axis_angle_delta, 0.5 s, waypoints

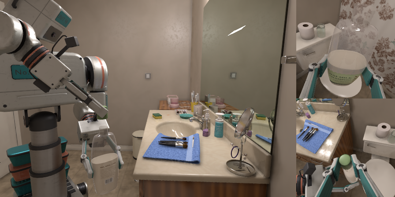R 560 53 325, 21 67 -71, 95 -30 0, 29. L 563 62 147, 85 -15 -50, -17 -98 0, 79. Camera 1011 -159 428, -74 65 -15, 66 75 -1

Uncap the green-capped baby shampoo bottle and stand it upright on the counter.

right position: -1.5 3.7 -2.8; gripper: 2.4
left position: -0.3 14.3 0.8; rotation: -0.02 0.00 1.00 16.6; gripper: 7.0
